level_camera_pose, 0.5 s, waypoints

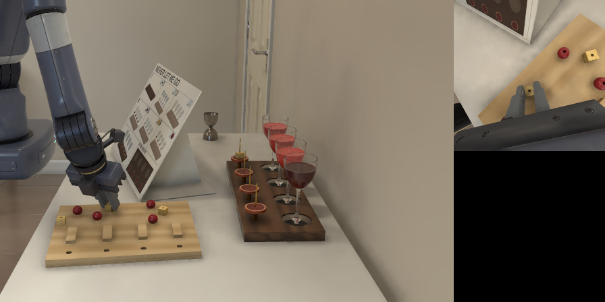R -246 492 1125, 16 87 47, 94 0 -33, 18. Base. Camera 1348, 1 31 95, 100 -3 0
R438623531516587547594500467018 B500500500

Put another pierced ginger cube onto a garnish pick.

R439622530516587547594500467009
